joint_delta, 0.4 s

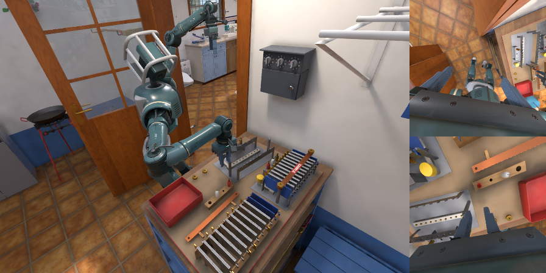R joints 99 92 -92 121 -86 97 -87, 330 -412 1056, 0 0 -100, -89 -45 0, 28. L joints 160 9 -134 55 -23 115 -148, 396 131 1448, 0 0 -100, 0 -100 0, 110. Torso joints 451. Base. Camera 193 -1086 1683, 7 82 -57, 99 -14 -9

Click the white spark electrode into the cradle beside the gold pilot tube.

R515644459471463490326500 L500500500501500499500500 B500500500
